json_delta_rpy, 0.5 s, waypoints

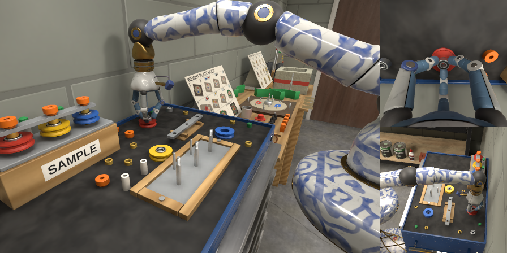R 688 55 31, 0 0 -100, 48 88 0, 22, tips 0 -19 146, 16 9 147, -17 10 147. Base. Camera 234 569 295, 45 -79 -41, -87 -50 1

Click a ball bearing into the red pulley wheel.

{"arm": {"position": {"x": 1.0, "y": -1.7, "z": 2.0}, "grip": 0.22, "thumb": {"thumb_x": 0.0, "thumb_y": -3.6, "thumb_z": -0.1}, "index": {"index_x": 5.1, "index_y": 2.7, "index_z": -0.2}, "middle": {"middle_x": -5.2, "middle_y": 2.6, "middle_z": -0.3}}, "base": {"forward": 0.0, "left": 0.2, "turn_left": 0.0}}
